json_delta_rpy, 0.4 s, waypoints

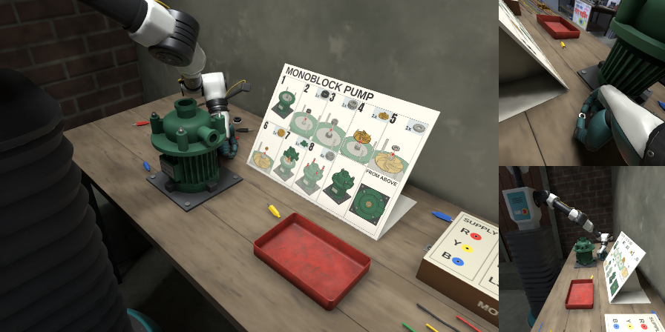R -36 -616 -4, -27 -22 -94, -55 83 -4, 2, tips 18 34 106, 18 58 107, 6 43 67, -9 40 59, -21 39 54. Base. Camera -734 -10 592, 60 -57 -57, -70 -72 -1

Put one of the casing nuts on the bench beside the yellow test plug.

{"arm": {"position": {"x": 2.3, "y": -0.8, "z": 27.2}, "rotation": {"roll": -0.1, "pitch": -0.2, "yaw": -0.5}, "grip": 0.00, "thumb": {"thumb_x": 0.0, "thumb_y": 3.5, "thumb_z": -1.4}, "index": {"index_x": 0.9, "index_y": -4.1, "index_z": -1.5}, "middle": {"middle_x": 0.0, "middle_y": 1.0, "middle_z": -3.5}, "ring": {"ring_x": -0.5, "ring_y": 1.3, "ring_z": -2.1}, "little": {"little_x": 0.2, "little_y": 0.5, "little_z": -1.7}}, "base": {"forward": 0.1, "left": 0.1, "turn_left": 0.0}}
